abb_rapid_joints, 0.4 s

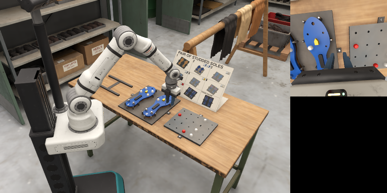R joints -13 37 102 1 41 -28, 591 123 71, 1 1 -100, 64 -77 0, 27. Torso joints 552. Base. Camera 228 -1059 1022, 14 79 -59, 99 -17 0
MoveAbsJ [-12.9,36.7,101.9,0.7,41.0,-27.6], vmax, fine, tool0;
g_MoveTo 27.2;
Set_torso [551.9];
Set_base [0.0,0.0,0.0];

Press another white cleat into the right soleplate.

MoveAbsJ [-1.8,41.5,92.9,0.4,45.1,-38.4], vmax, fine, tool0;
